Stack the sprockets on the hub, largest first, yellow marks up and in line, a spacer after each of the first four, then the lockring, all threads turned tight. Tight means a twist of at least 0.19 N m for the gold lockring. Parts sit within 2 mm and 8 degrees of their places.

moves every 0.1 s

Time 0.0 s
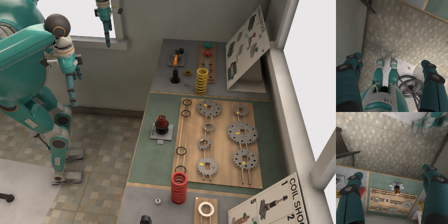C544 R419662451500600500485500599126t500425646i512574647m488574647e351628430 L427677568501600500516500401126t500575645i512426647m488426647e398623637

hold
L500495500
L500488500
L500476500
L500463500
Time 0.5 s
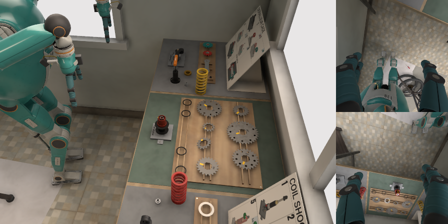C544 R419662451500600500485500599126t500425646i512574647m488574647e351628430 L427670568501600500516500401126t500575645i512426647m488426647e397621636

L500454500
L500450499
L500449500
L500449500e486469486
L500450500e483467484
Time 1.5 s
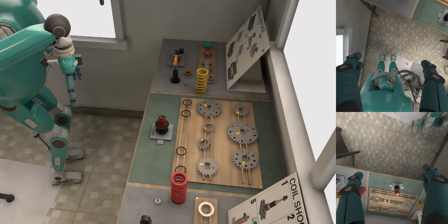C544 R419661451500600500485500599126t500425646i512574647m488574647e351628430 L427627568500600500516500401126t500575645i512426647m488426647e385597623

hold
hold
hold
R501502500e503504500 L501503500
R501508500500500501500e505513499 L502509501500500501500e507512503
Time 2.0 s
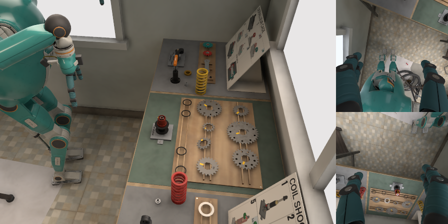C544 R419662451500600500484500599126t500425646i512574647m488574647e351628430 L428628568500600500516500401126t500575645i512426647m488426647e385597623

R501516500e508523498 L503516501e513521504
R501520500500500501500e508532498 L503520500500500501500e515527505
R501523500e509537498 L501523500e514529506
R500526500e508539497 L500526500e514532507
R500524500e504533498 L498523500e512528505
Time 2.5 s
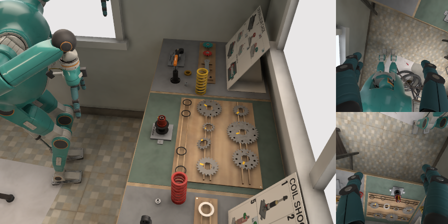C544 R420675451499600500485500599126t500425646i512574647m488574647e355645429 L429641568499600500516500401126t500575645i512426647m488426647e393611626

R500521500e502525499 L499520500e509525503
R499519500e501521500 L499519500e508524502
R499517500e500519500 L499517500e506523501
R499518500e500520500 L499518500e506523501
R499520500e500521500 L499519500e506524501
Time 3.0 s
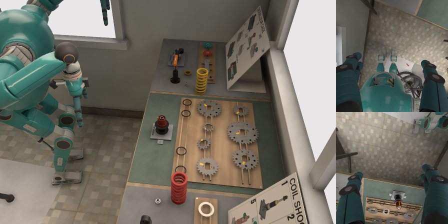C544 R420685451499600500485500599126t500425646i512574647m488574647e356658429 L428651568499600500516500401126t500575645i512426647m488426647e397625628

R500520500e500521500 L499520500e506524501
R500520500e500521500 L500520500e505523501
R500520500e500521500 L500519500e504521501
R500520500e499521500 L499519499e503520501
R500519500500500499500e500521500 L499519499500500499500e503520501
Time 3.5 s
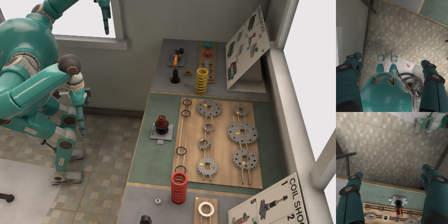C544 R420697451499600500484500599126t500425646i512574647m488574647e356669429 L428662568499600500516500401126t500575645i512426647m488426647e400637628

R500520500e499522500 L500521500e504521502
R500521500e500522500 L499521500e504521502
R500521500e500522500 L499521500e504521502
R500519500e500521500 L499519500e503520501
R499516500e502521500 L500515500e503519499
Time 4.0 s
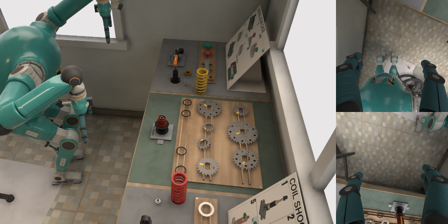C544 R419707451500600500484500599126t500425646i512574647m488574647e355681428 L428673568500600500516500401126t500575645i512426647m488426647e401648629

R499510500e502516500 L500510500e502513499
R500504500500500499500e500508500 L499504500e500506500
hold
hold
R500501500
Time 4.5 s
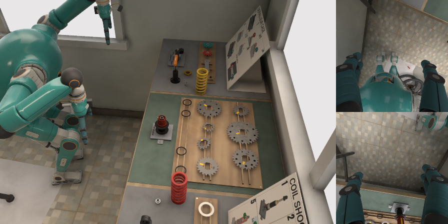C544 R419709451501600500484500599126t500425646i512574647m488574647e356685428 L427675568500600500516500401126t500575645i512426647m488426647e402651629

hold
hold
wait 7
R500501501
R501502502501498500500
R501502503501497501500
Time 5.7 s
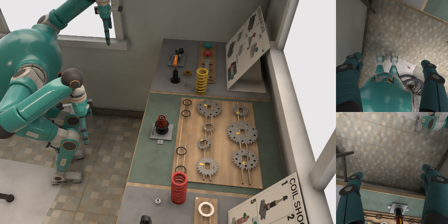C544 R419710451501600501483499598126t500425646i512574647m488574647e356685428 L427675568500600500516500401126t500575645i512426647m488426647e402651629

R501502504501496501500e504503500
R502503505501495500500e505504500
R503504506501494500500e506505500
R503505508501493500500e506505500
R503505509502492500500e506505500
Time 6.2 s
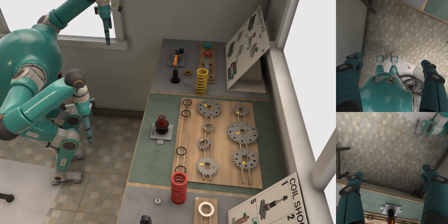C544 R421711455500600503472498596126t500425646i512574647m488574647e358687428 L427675568500600500516500401126t500575645i512426647m488426647e402651629

R503505510502491500500e506505500
R503505511502490500500e509506501
R504505513502489500500e510507501
R504505514502488500500e509505501
R504504514502487500500e509505501
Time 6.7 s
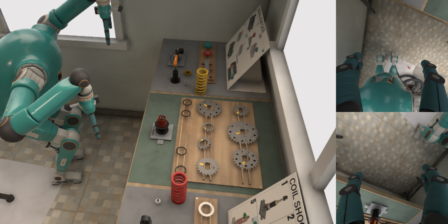C544 R422714461499600506455495589126t500425646i512574647m488574647e363690429 L427675568500600500516500401126t500575645i512426647m488426647e402651629

R504504515502487500500e512505502
R504504516502486500500e511504502
R504504517501485500500e513503503
R504503517501484499500e513504503
R504501517501484499500e512502503
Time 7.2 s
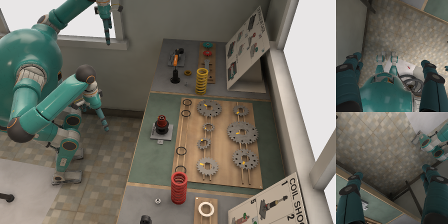C544 R424716470497600507431493572126t500425646i512574647m488574647e369692430 L427675568500600500516500401126t500575645i512426647m488426647e402651629

R503501518501483499500e513500504
R503500518501483499500e513500504
R503499517501482499500e512499504
R502499517500482499500e513498505
R501498517500482499500e513498505
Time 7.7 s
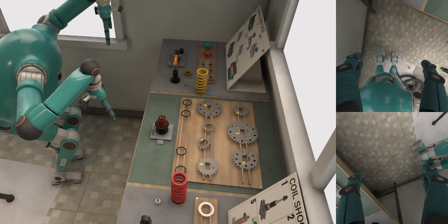C544 R426716479497600507413494548126t500425646i512574647m488574647e376692432 L427675568500600500516500401126t500575645i512426647m488426647e402651629

R500497516499482499500e512496505
R500497515499483499500e511495505
R500496514499483499500e509492505
R499495512499483499500e508492505
R498495511498483499500e508492505
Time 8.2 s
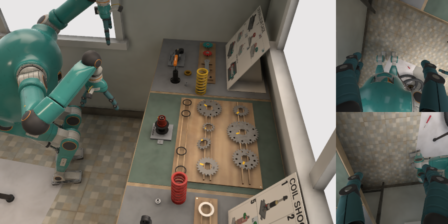C544 R425713487497600503401496514126t500425646i512574647m488574647e381688435 L427675568500600500516500401126t500575645i512426647m488426647e402651629

R497495510498483499500e506492504
R497495509498483499500e504490504
R497495508498484499500e504491504
R497493507499485499500e502491503
R496493506499486499500e501491503
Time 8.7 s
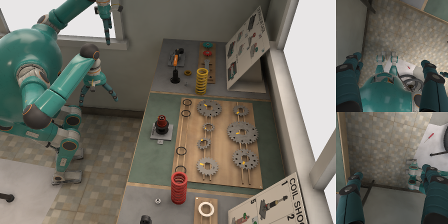C544 R424710491499600498401498484126t500425646i512574647m488574647e384683437 L427675568500600500516500401126t500575645i512426647m488426647e402651629

R495494505498486500500
R495495504498486500500e500492502
R495494502499487500500e496491501
R494494501499488500500e494491500
R494495501499488499500e495493500
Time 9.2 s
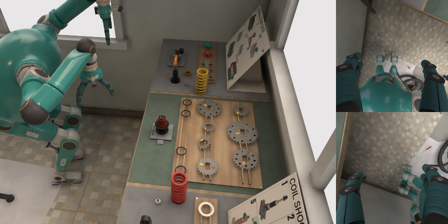C544 R421707492500600495408498461126t500425646i512574647m488574647e383678438 L427675568500600500516500401126t500575645i512426647m488426647e402651629

R494496501499488500500e495495500
R494496501500489501500e495495501
R494495500500490500500
R493497499500490500500
R493498499500490500500
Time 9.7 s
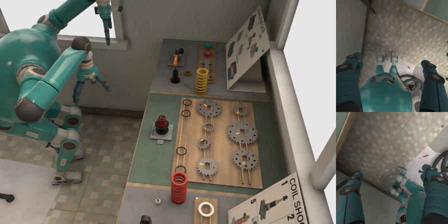C544 R417705492501600494418498443126t500425646i512574647m488574647e379675438 L427675568500600500516500401126t500575645i512426647m488426647e402651629

R494497500500491501500e496499498
R494498500501492501500e498501498
R494498500501492500500e496501498
R493498499501492500500e494500498
R494499499501492501500e495500498
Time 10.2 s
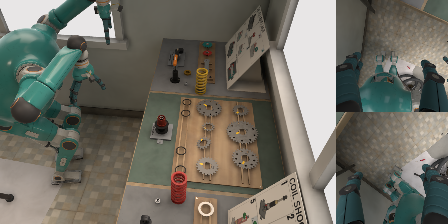C544 R414704492501600496427498431126t500425646i512574647m488574647e377675437 L427675568500600500516500401126t500575645i512426647m488426647e402651629

R495500500501493501500e496501498
R495500501501494500500e496501498
R496499500501494500500e496501498
R496499500501495501500e497501499
R497500500501496501500e497502498
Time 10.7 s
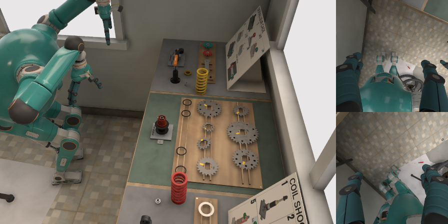C544 R411704492500600498435499424126t500425646i512574647m488574647e375675436 L427675568500600500516500401126t500575645i512426647m488426647e402651629

R497500500501496500500
R497500500501496500500
R498501500501497500500
R499500501501498500500
R499500501
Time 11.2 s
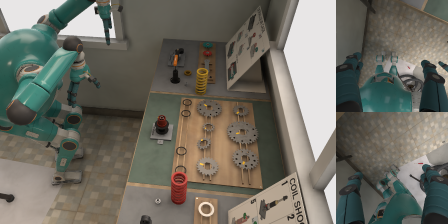C544 R410704493500600500440500420126t500425646i512574647m488574647e373675436 L427675568500600500516500401126t500575645i512426647m488426647e402651629

R499500500
hold
hold
hold
B502499500
B509495501
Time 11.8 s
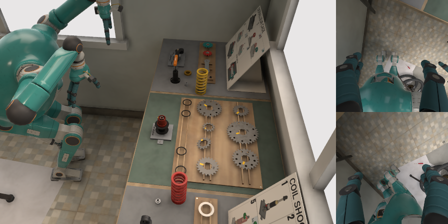C544 R410704493501600500440500420126t500425646i512574647m488574647e373675435 L427675568500600500516500401126t500575645i512426647m488426647e402651629

B519489503
R503501499500499501500 B529483504
B537478505
B544474506
B550471507
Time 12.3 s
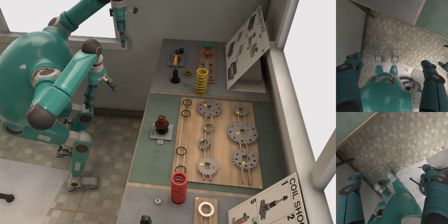C544 R429704487500600500442500419126t500425646i512574647m488574647e393675430 L445675563500600500518500402126t500575645i512426647m488426647e419651623

B554469508
R501501500 B557468508
B558467508
B556468507
B553469507
